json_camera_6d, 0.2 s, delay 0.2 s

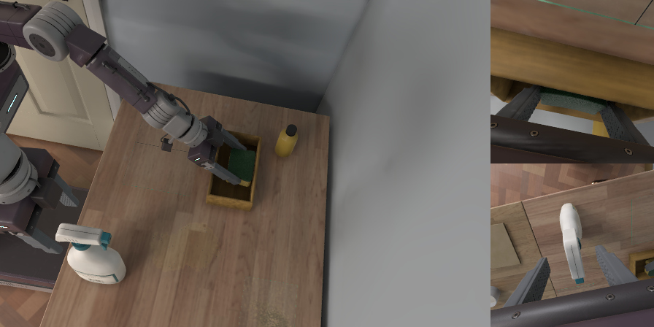R -298 97 662, 4 50 86, 12 -86 49, 70. L -20 2 1059, 64 46 61, 15 -86 50, 84. Camera 960, 13 -48 -87
{"right": {"position": [-0.298, 0.097, 0.662], "rotation": [-0.992, -0.083, 0.096, 0.120, -0.862, 0.493], "gripper": 0.070}, "left": {"position": [-0.020, 0.002, 1.059], "rotation": [-0.753, 0.228, 0.617, 0.147, -0.856, 0.495], "gripper": 0.084}}

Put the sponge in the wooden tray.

{"right": {"position": [-0.298, 0.097, 0.662], "rotation": [-0.992, -0.083, 0.096, 0.120, -0.861, 0.494], "gripper": 0.070}, "left": {"position": [-0.021, 0.005, 1.064], "rotation": [-0.752, 0.228, 0.618, 0.147, -0.856, 0.495], "gripper": 0.110}}
